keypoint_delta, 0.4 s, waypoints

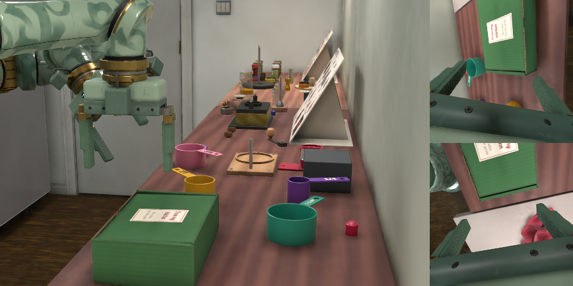R -128 235 857, 0 100 -1, 99 0 -17, 110. L -170 253 1088, 55 74 -39, -61 68 41, 110. Base. Camera 438, 0 24 97, 100 0 0

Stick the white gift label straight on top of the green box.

done
